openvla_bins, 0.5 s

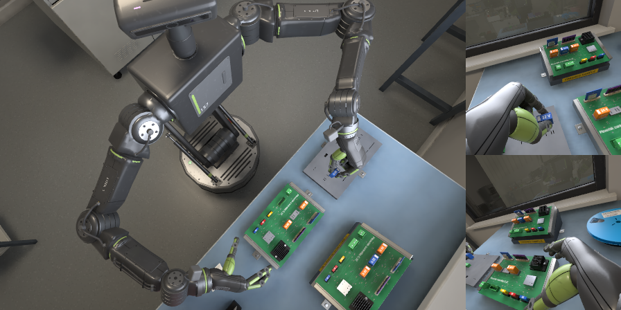R 54 286 685, 58 -48 65, 76 61 -23, 96, tips 15 -12 123, 21 106 124, 4 106 125, -13 107 122, -28 104 102. L 311 52 733, -22 58 78, -78 -59 22, 0, tips 15 -37 123, 16 -58 126, 7 -45 64, -10 -41 57, -21 -41 52. Base. Camera 842, -6 -28 -96

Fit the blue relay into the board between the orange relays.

128 128 128 128 128 128 255 128 128 128 128 128 128 128 128 128 128 128 128 128 128 128 64 196 113 127 129 126 0 128 128 128 128 128 128 128 128 128 128 127 127 128 127 127 128 128 128
